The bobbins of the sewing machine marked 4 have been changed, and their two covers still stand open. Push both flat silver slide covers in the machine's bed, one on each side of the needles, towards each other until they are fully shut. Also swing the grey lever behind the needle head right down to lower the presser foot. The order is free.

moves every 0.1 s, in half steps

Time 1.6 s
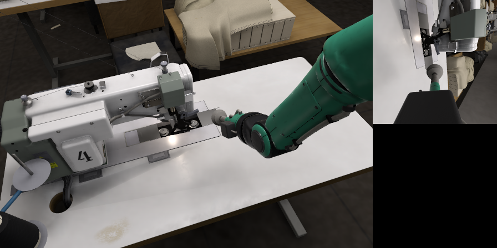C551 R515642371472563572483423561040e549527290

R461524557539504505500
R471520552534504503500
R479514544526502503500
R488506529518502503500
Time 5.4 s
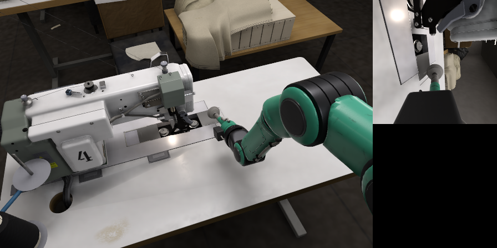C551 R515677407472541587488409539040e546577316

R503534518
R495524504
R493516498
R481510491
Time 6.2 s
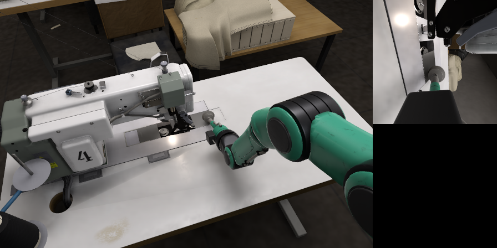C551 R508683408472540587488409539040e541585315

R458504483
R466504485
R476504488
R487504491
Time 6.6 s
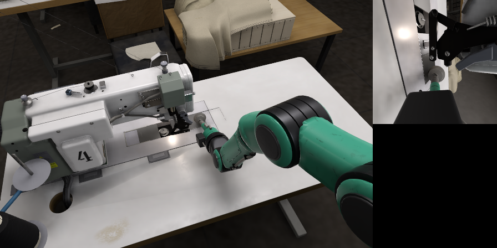C551 R501683406473540587488409538040e537585313

hold
hold
hold
R502492491
R503480482
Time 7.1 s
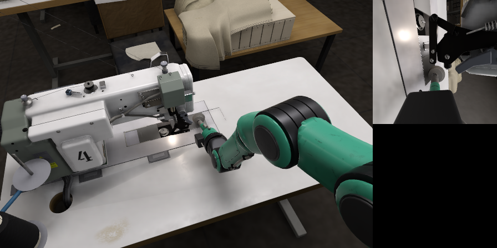C551 R501682405472541587488409539040e536584313

R513470452
R521472421
R518478403
R501484404
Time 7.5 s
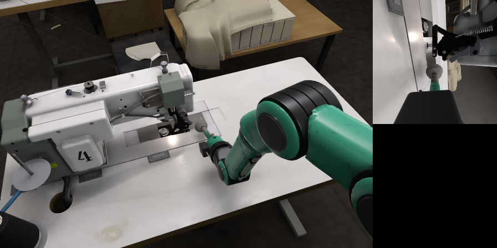C551 R504677391472541587488409539040e535574310

R467490414
R434494430
R408498448
R395500462
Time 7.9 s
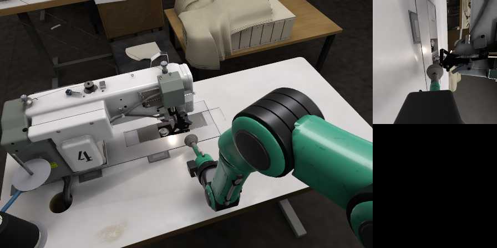C551 R492676376472541587488409539040e524571301

R390500480
R395500497
R407504523
R413508546
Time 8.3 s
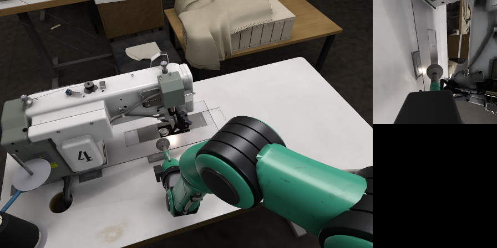C551 R470677375473541587488409539040e514577294

R423510564
R432510568500498500500
R456516557
R479522542
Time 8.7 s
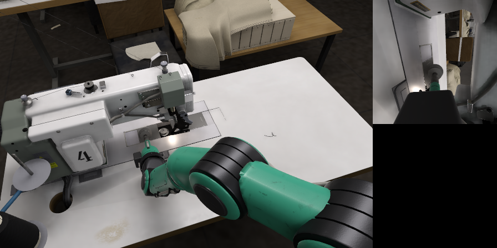C551 R457679387473541587488409539040e512590296

R498522521
R507514508
R520510505
R533508505
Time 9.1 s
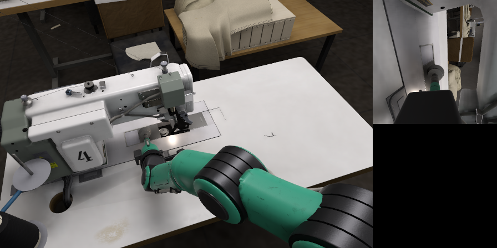C551 R455683391472540587488408538040e514595297

R540506509
R543504510
R543504510
R542504509
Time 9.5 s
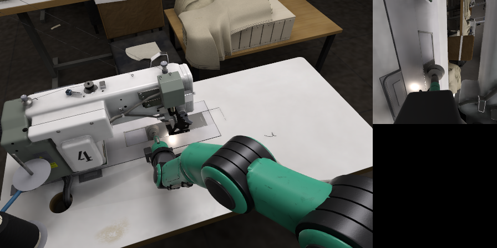C551 R463683393472540587488408538040e517592300

R535504506
R526506503
R515504502
hold
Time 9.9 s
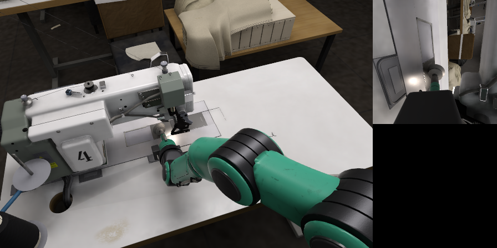C551 R468683395472540587488409539040e519591302

hold
R505504496
R505502496
R507492494
R508480485
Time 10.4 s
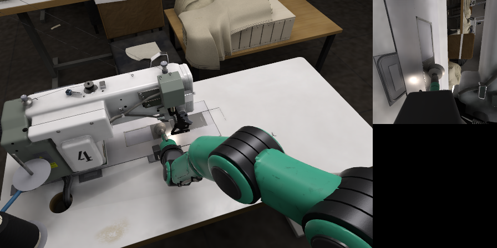C551 R469682395472541587487409539040e519590302

R509472454
R512468421
R521470402
R529466398
